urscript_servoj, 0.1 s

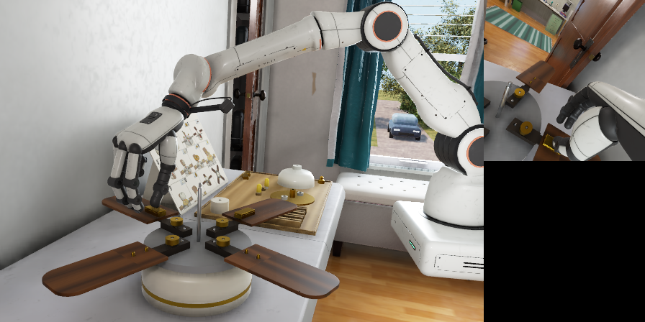R joints -9 38 75 29 51 -83, 763 240 147, 4 6 -100, 59 80 7, 26, tips 21 44 177, 33 91 178, 9 91 177, -14 57 94, -30 55 85. Torso joints 416. Base. Camera 497 1046 432, 9 -97 -23, -99 -10 5
servoj([-0.1637, 0.6602, 1.3105, 0.4987, 0.8893, -1.4448])
rq_move(206)
set_thumb([0.021, 0.044, 0.177])
set_index([0.033, 0.091, 0.178])
set_middle([0.009, 0.091, 0.177])
set_ring([-0.014, 0.057, 0.094])
set_little([-0.030, 0.055, 0.085])
set_torso([0.416])
set_base([0.000, 0.000, 0.0000])

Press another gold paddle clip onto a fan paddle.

servoj([-0.1579, 0.6404, 1.3242, 0.5230, 0.8919, -1.4680])
rq_move(197)
set_thumb([0.020, 0.039, 0.178])
set_little([-0.030, 0.056, 0.085])
set_base([0.000, 0.000, -0.0003])
